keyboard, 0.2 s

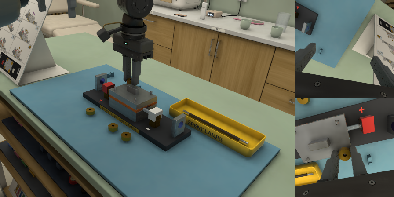R -26 308 679, 0 100 0, -71 0 71, 23. L -260 160 808, 0 100 0, -87 0 49, 110. Camera 1258, 3 48 88, 100 -7 0

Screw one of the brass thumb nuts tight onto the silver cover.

R> x10
